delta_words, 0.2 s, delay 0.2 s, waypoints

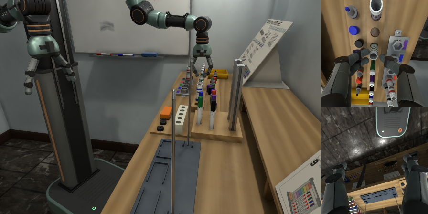R -356 203 661, 0 100 0, 53 0 85, 126, tips 0 -75 146, 12 74 147, -12 74 147. L 200 290 1052, 2 100 -1, -97 2 23, 22, tips 0 20 146, 12 -19 146, -12 -20 146. Base. Camera 1201, -1 41 91, 100 2 0

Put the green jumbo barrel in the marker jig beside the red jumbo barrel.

R away 1 tipaway 0 L right 1 down 9 tipaway 0 close 13t500492500i500508500m500506500 B500500500
